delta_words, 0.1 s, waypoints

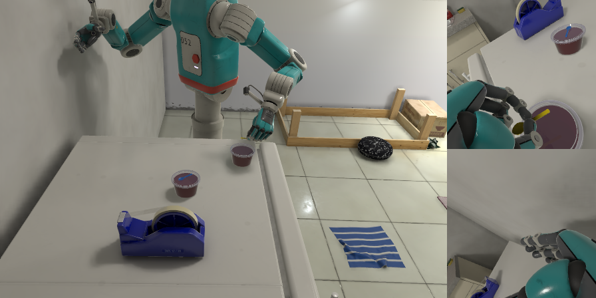R -342 242 934, 53 -7 -85, -78 37 -51, 63, tips 10 -8 81, 14 69 82, 3 70 83, -8 70 80, -19 69 68. L 84 451 779, -47 88 1, 0 -1 100, 0, tips 13 -24 72, 14 -33 73, 5 -30 44, -6 -27 39, -14 -27 36. Camera 1371, 2 53 85, 100 -4 0

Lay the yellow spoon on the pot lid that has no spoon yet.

R right 0 L left 14 down 28t500495498i500504498m500501501r500501500l500501501
